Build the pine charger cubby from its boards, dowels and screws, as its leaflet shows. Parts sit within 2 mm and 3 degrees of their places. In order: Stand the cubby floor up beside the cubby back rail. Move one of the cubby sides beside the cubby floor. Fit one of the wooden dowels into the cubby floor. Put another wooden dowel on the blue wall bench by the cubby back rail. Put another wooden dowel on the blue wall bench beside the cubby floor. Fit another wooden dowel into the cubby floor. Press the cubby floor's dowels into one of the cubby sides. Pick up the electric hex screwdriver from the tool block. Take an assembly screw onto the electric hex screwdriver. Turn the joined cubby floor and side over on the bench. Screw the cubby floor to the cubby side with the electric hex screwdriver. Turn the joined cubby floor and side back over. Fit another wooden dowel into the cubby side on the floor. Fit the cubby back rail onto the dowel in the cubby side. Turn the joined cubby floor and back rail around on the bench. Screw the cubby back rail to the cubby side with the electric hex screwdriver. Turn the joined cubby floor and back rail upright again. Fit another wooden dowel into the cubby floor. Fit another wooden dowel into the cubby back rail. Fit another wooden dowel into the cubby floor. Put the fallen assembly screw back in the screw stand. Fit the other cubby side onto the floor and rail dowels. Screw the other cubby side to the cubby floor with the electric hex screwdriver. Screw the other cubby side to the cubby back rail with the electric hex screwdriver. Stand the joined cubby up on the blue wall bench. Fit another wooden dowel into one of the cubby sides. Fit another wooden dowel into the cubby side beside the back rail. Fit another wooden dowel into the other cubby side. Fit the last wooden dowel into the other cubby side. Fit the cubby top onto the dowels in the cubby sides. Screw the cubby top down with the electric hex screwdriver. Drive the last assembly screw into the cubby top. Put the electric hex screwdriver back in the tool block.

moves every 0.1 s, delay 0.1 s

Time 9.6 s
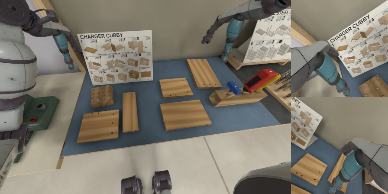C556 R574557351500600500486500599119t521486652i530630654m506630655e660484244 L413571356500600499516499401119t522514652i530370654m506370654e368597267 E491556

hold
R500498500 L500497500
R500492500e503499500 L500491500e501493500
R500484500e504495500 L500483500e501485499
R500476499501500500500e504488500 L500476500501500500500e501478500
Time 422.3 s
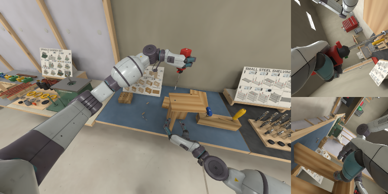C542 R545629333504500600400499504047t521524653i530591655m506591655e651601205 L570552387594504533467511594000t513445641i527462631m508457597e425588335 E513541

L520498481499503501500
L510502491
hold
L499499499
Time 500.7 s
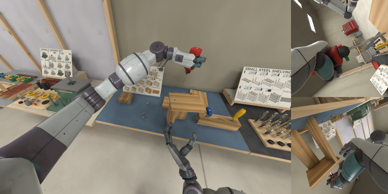C542 R550624318539449577416514552100t521497653i530618655m506618654e644613211 L577551381595509529470510595000t513444641i527462631m508457597e430584337 E513541

R519506509487488508500
R518506510486488508500
R518507510486489508500
R519506510487489508500
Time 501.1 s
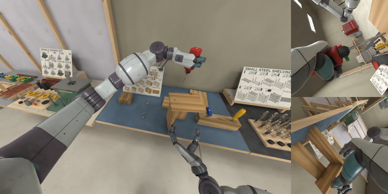C542 R557627323530470590407511535100t521497653i530618655m506618654e653599208 L577551381595509529470510595000t513444641i527462631m508457597e430584337 E513541

R519506510487488508500
R519506510487488508500
R519507510486488508500
R518507510487489507500
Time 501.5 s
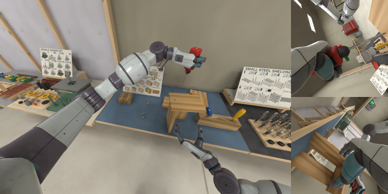C542 R565631327518490598402505518100t521498653i530618655m506618654e659585204 L577551381595509529470510595000t513444641i527462631m508457597e430584337 E513541

R512504507492493504500
hold
hold
R500499500500500500500
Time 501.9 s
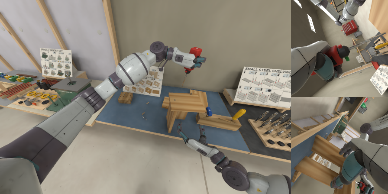C542 R569633329510501599401501510100t521497653i530618655m506618654e661578202 L577551381595509529470510595000t513444641i527462631m508457597e430584337 E513541

hold
hold
R500500518500501500500e498506514
R500500538500503499500e495514526
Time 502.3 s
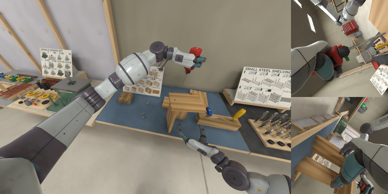C542 R569633329510501599401501510100t521497653i530618655m506618654e662578202 L577551381595509529470510595000t513444641i527462631m508457597e430584337 E513541

R500500549499503499500 L500500501499500501500
R501500548499503499500
R502500544499503500500
R502500540
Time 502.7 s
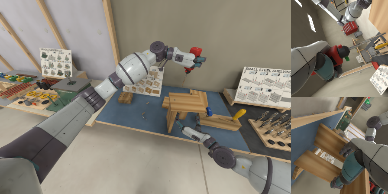C542 R570633348514501599401502514100t521497653i530618655m506618654e659584212 L577551381595510529470510595000t513444641i527462631m508457597e430584337 E513541

R503500536500502500500e493509524
R504500532
R503500520
R502500508
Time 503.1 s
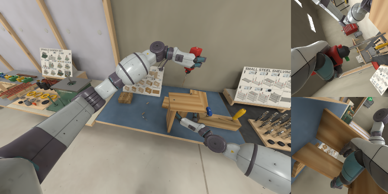C542 R571633363516501599401502516100t521498653i530618655m506618654e656589223 L577551381595509529470510595000t513444641i527462631m508457597e430584337 E513541

hold
hold
hold
hold
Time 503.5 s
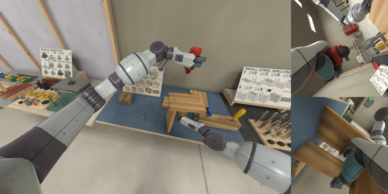C542 R572633364516501599401502516100t521497653i530618655m506618654e655589224 L577551381595509529470510595000t513444641i527462631m508457597e430584338 E513541

hold
hold
hold
R501500503500494500500e502492504
R502500507500489500500e505482511
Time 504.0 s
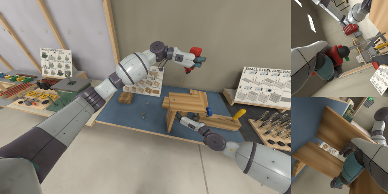C542 R572633363516501599401502516100t521497653i530618655m506618654e655589224 L577551381595509529470510595000t513444641i527462631m508457597e430584337 E513541

R504499512500488500500
R504500513500490500500
R502500513500494499500e500490514
R500500512499497499500e498499509
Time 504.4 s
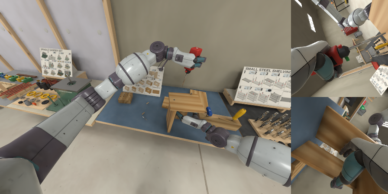C542 R572633367502501600400501502100t521498653i530618655m506618654e657582229 L577551381595510529470510595000t513444641i527462631m508457597e430584337 E513541

R499500508
L499499499
hold
hold
